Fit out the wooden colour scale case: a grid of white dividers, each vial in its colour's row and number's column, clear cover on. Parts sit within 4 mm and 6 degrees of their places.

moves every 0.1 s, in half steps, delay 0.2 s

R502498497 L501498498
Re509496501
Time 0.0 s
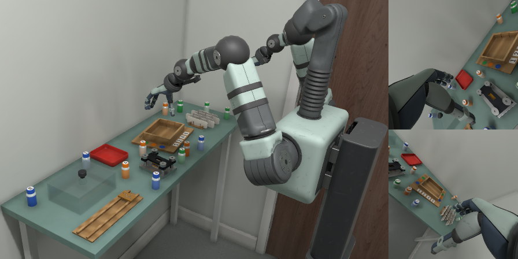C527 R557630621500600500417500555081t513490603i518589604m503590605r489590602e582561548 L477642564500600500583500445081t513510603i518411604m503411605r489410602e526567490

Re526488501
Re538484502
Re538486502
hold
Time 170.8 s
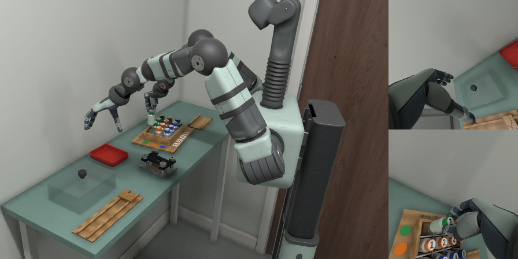C527 R462673628499600503447497585017t512524604i520553605m505554605r491536548e509580563 L435642523500600500599500486081t513510603i518411604m503411605r489410602e511567477

R501514498498500499500
R501532498
R500548500497500500500
R501556498
R501556498500500500500
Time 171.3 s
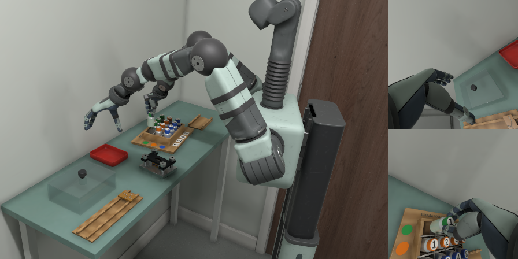C527 R461678628500600502447498585017t512524604i520553605m505554605r491536548e506583565 L435642523500600500599500486081t513510603i518411604m503411605r489410602e511567477

R502548497
R502532497
R502518497
R503508500
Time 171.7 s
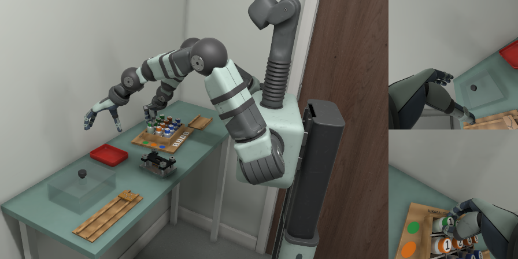C527 R461689628500600501447499585017t512524604i520553605m505554605r491536548e502589567 L435642523500600500599500486081t513510603i518411604m503411605r489410602e511567477

hold
Rt502518494i499491497m500491497r500501499
hold
Rt502513496i499493498m500493498 L501496498
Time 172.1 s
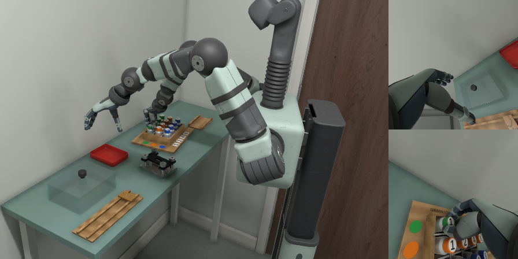C527 R461691628500600502447498585017t512524604i520553605m505554605r491536548e501590568 L435642523500600500599500486081t513510603i518411604m503411605r489410602e511567477

R502502497t501505499i499498499m500498499r500499500 L501482496500506500500
Rt500499500i500501500m500501500r500499501 L496462492500514500500
R502502497 L491442489500522500500
Rt500499500i500501500m500501500 L489428485500528500500
Rm500501500 L487420484500532500500
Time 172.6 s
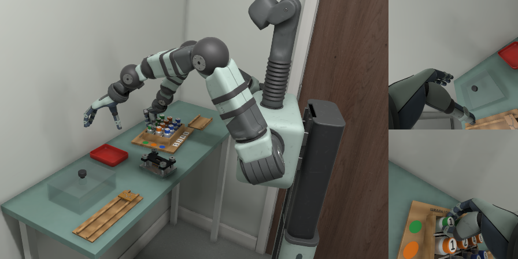C527 R461691628500600502447498585019t512523604i520555605m505555605r491536547e501591567 L434637522500600500598500479081t513510603i518411604m503411605r489410602e512565474

R502496497t500497500i499503500m500503500 L489420485500534500500
R502476497500498500500t500493500i499508500m500507500r500499502 L489420485502534501500
R499454492500496500500t500491500i500510500m500510500r500499504 L490422486502532501500
R489438468500490500500m500507500r500499505 L493430485500528500500
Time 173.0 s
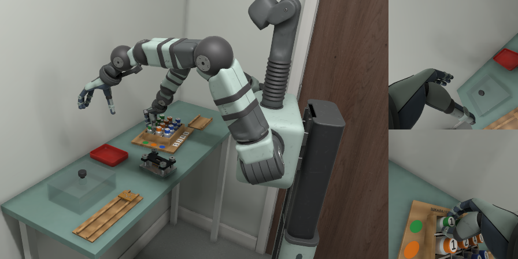C527 R461691627500600501447499585024t512521604i519557605m505557605r491536548e502589567 L431621519500600499590500457081t513510603i518411604m503411605r489410602e514563467

R475438438500484500500r500499505e534454472 L495444487500524500500
R466460413500480500500r500499504e533460484 L495462489501516498500
R458482400500478500500e521474491 L496476495501508498500
R456496396500478500500e511488488 L498488499
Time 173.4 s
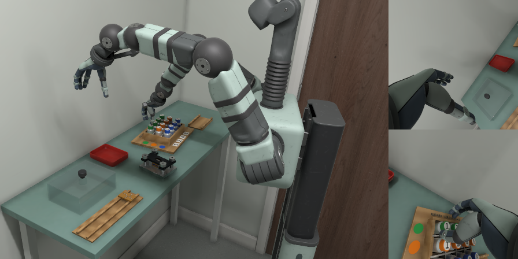C527 R458681621500600501441499581040t512513604i520566605m506565605r491534553e507582563 L429608517500600500581500441081t513510603i518411604m503411605r489410602e512564464

R455498397500480500500e503496485
R456498396498480499500e500502490
R457498394498478499500e497504498
R457498394499478502500e492510490
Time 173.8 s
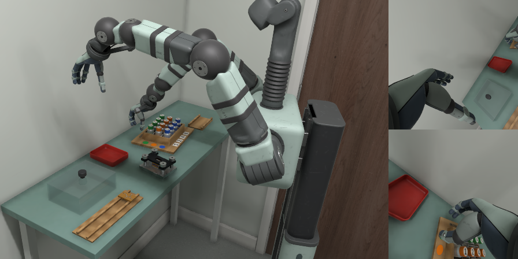C527 R449679599500600502429499570040t512513604i520566605m506566605r491533555e510578560 L428605516500600500578500438081t513510603i518411604m503411605r489410602e511564464

R457498397499480502500e488516486
R456500396500480500500e484522489
R457500397500478500500e481526489
R457500397500478500500e479530488
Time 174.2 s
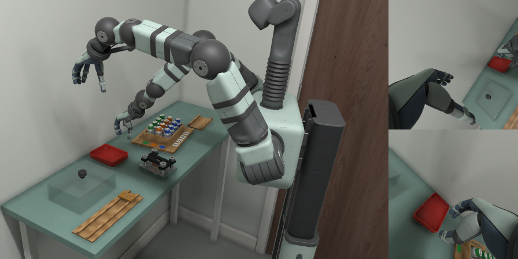C527 R439678576500600501419499558040t512513604i520566605m506566605r491533555e510579558 L429605516500600500579500438081t513510603i518411604m503411605r489410602e511564464

R459498395498478499500e476536486
R459498395497478500500e473542486
R457498397499480502500e470550487
R458500400500480500500e472556478
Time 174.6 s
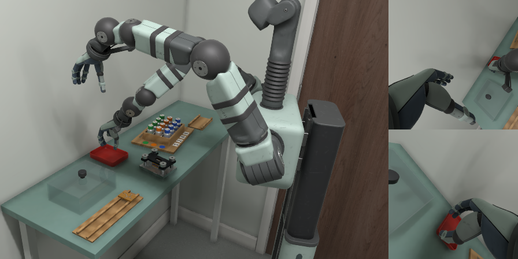C527 R430679554501600501411500545040t512513604i520566605m506566605r491533555e506585555 L428605516500600500579500438081t513510603i518411604m503411605r489410602e511565464

R458500403500480500500e474562467
R465504414499482502500e479562468
R474508433499486502500e483558469
R484510457499490502500
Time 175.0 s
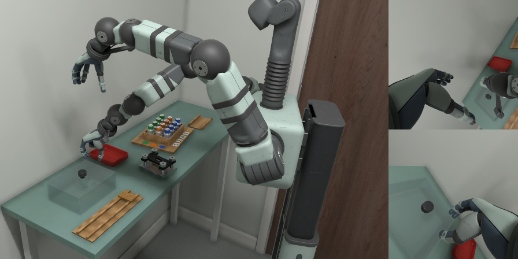C527 R420679532501600500405500531040t512513604i520566605m506566605r491533555e500596550 L428605516500600500579500438081t513510603i518411604m503411605r489410602e512564464

R493510475
R499506492500498500500
hold
hold
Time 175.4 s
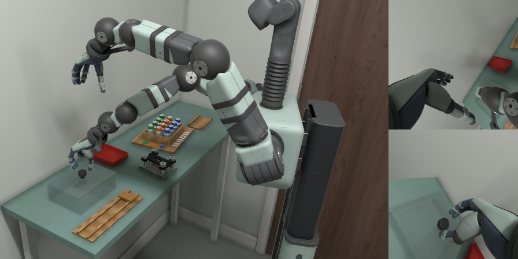C527 R416681521500600500403500523040t512513604i520566605m506566605r491533555e498604544 L428605516500600500579500438081t513510603i518411604m503411605r489410602e512564464

hold
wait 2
R504498505 L505498503
R503498507
L505498503
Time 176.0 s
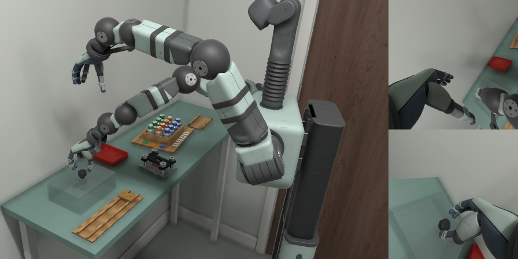C527 R416681521501600500403501523040t512513604i520566605m506566605r491533555e498605544 L428605516500600500579500438081t513510603i518411604m503411605r489410602e512564464

hold
L504498501
hold
R505508503
R506520509499498502500
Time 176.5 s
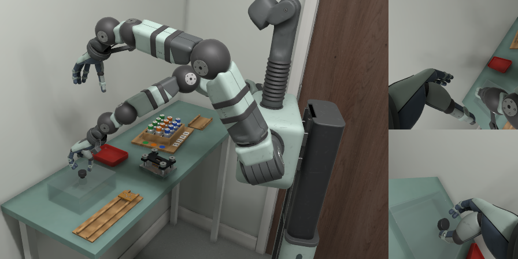C527 R415681521500600500403500523040t512513604i520566605m506566605r491533555e498605544 L429605516500600500579500438081t513510603i518411604m503411605r489410602e512564464

R506524509e490518515
R504520505e490522510
R503512502e493518503
R503504502502500501500
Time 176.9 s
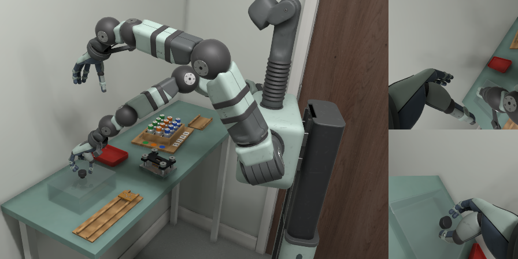C527 R416685522500600499403500522040t512513604i520566605m506566605r491533555e497607547 L429605516500600500579500438081t513510603i518411604m503411605r489410602e512564464

R504500501
hold
Rt501501500i500499500m500499500
Rt501504500i500496500m500496500
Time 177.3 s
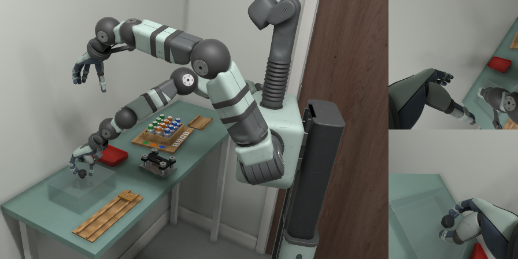C527 R416687522500600500403500522040t512513604i520566605m506566605r491533555e497608547 L429605516500600500579500438081t513510603i518411604m503411605r489410602e512564464

Rt500508500i500493500m500492500
Rt500510500i500490500m500490500
Rt500506500i500495500m500495500
Rt500503500i500501500m500500499
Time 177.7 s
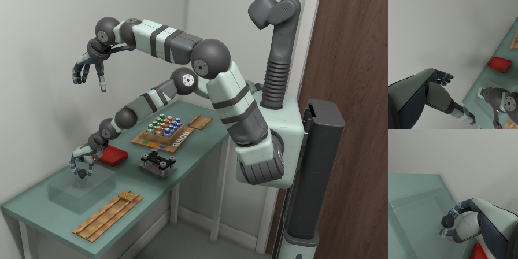C527 R416686522500600500403499522027t513520604i520560605m506559606r491533555e497608547 L429605516500600500579500438081t513510603i518411604m503411605r489410602e512564464

Ri500498499m500498499
Rt501512497i499492498m499493498r500501499
Rt502522493i499487497m499487496r500500497
Rt503526490i498486496m499487495
Rr500500498
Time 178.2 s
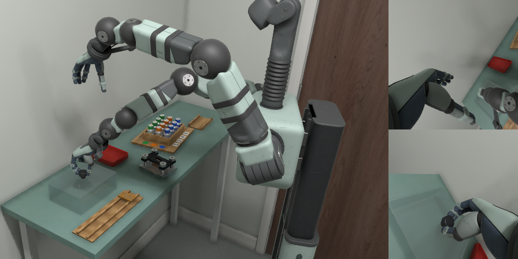C527 R416687522500600500402500522021t513523604i520556605m505555605r491534554e497608547 L429605516500600500579500438081t513510603i518411604m503411605r489410602e512564464

R503490502t503526490i498487496m500487495r500500498
R503480502r500500498
R502464501t502525490r500500498
R503446502t502523491i499487496m500488495r500500498
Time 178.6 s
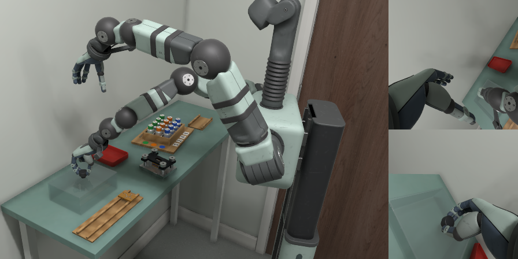C527 R416686522500600500402500522020t513524604i519556605m505555605r491534551e497607547 L429605516500600500579500438081t513510603i518411604m503411605r489410602e512564464

R507430505t502521493i499489497r500501498
R508418510t501519493m500489496r500501498
R518424530t501518494i498490497m500490496
R531440553498498499500t501517495i498491498r500501499
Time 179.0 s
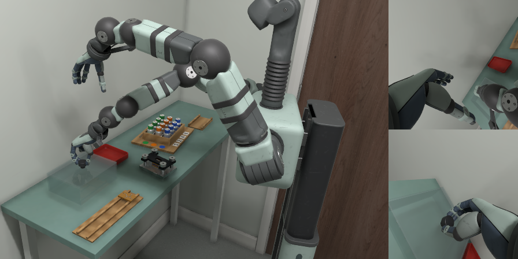C527 R416674523500600500402499522020t513523604i520556605m505555605r491534549e499601547 L429605516500600500579500438081t513510603i518411604m503411605r489410602e512564464

R540464572t501516495m500491497r500501499
R544484580500496500500i499492498
R545496583t501515496m500492497r500501499
R545498583500498500500
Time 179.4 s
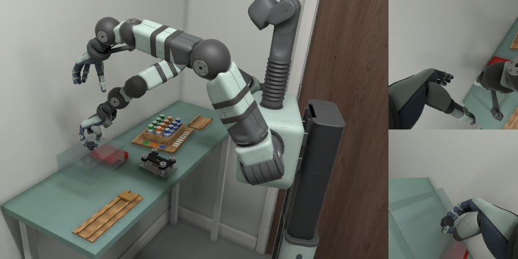C527 R422664534500600500402500521020t513523604i520556606m505555605r491536548e503588558 L429605516500600500579500438081t513510603i518411604m503411605r489410602e512564464

R546498581498498499500
R545498578498496499500i499493498e527484577
R544498580e530488575
R546496581500498500500t501515496e534490570
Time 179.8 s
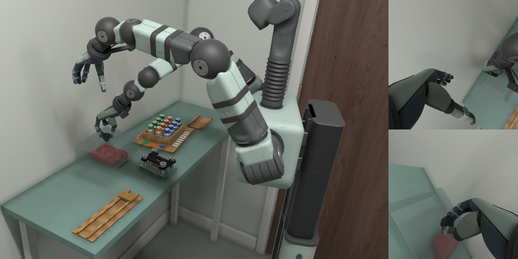C527 R431664552500600500402500519020t512522604i520555605m506555605r491536547e509580574 L429605516500600500579500438081t513510603i518411604m503411605r489410602e512564464

R546496581501498498500t501514496
R545498578501496498500m499493497
R545498578
R544498580500498500500
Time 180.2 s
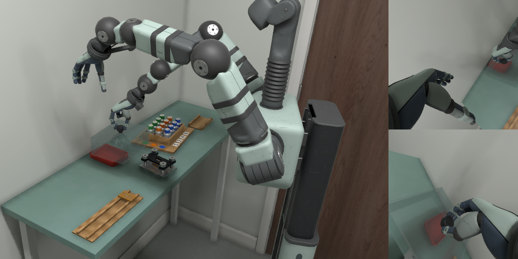C527 R442664572500600500401500516020t512522604i520555605m506555605r491536547e519577593 L429605517500600500579500438081t513510603i518411604m503411605r489410602e512564464

R544498580500498500500t502515496m500492497
R544496580500498500500
R544496577500498500500
R544498577501496498500
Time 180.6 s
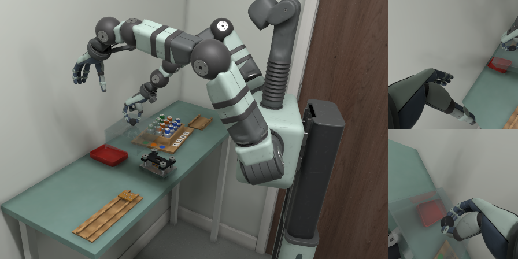C527 R449664587500600500401500515020t513522604i520555605m505555605r491536547e528577604 L429605517500600500579500438081t513510603i518411604m503411605r489410602e512564464

R545498578
R545496578500498500500e560526554
R544496577500498500500e560530550
R544498577500496500500e557528540
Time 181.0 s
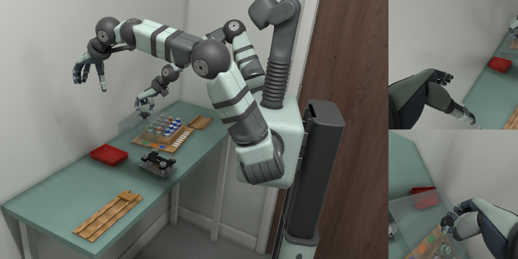C527 R459664605500600500401500513020t513522604i520555605m505555605r491536547e541579616 L429605517500600500579500438081t513510603i518411604m503411605r489410602e512564464

R542496576
R542496573500498500500
R537498562e534504507
R529498549501498498500e500454466
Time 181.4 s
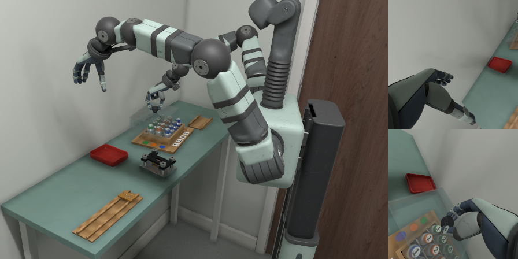C527 R467664622500600499401500511020t513522604i520555605m505555605r491536547e554585625 L429605517500600500579500438081t513510603i518411604m503411605r489410602e512564464

R525494542e485442455
R522492538e489464470
R521496532e494484484
R516498526e494490488
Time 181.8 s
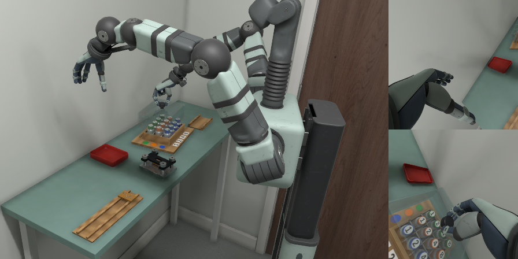C527 R474664634501600500400501510020t513522604i520555605m505555605r491536547e558578621 L429605516500600500579500438081t513510603i518411604m503411605r489410602e512564464

R511496515e495494494
R507496505e494498498
Re496500499
hold
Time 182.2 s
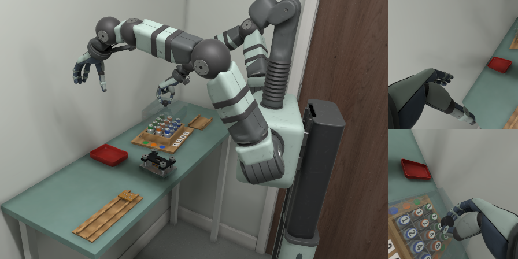C527 R476664639501600500400501510020t513522604i520555605m505555605r491536547e557577619 L429605517500600500579500438081t513510603i518411604m503411605r489410602e512564464

hold
hold
hold
hold
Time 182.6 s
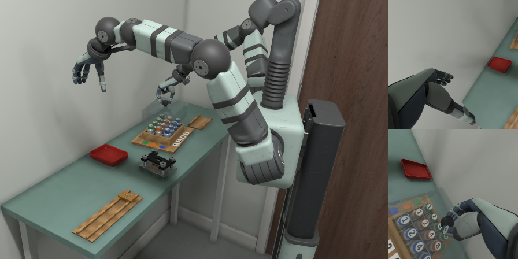C527 R476664639501600500400501510020t513522604i520555605m505555605r491536547e557577619 L429605517500600500579500438081t513510603i518411604m503411605r489410602e512564464

R502496494
hold
R503496495
hold
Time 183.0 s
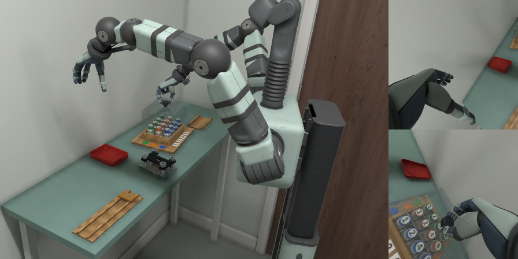C527 R476664638501600500400501510020t513522604i520555605m505555605r491536547e557577619 L429605517500600500579500438081t513510603i518411604m503411605r489410602e512564464

hold
R502504501500498503500e492502501
R501512506e486504502
R504522505502498504500e478506500
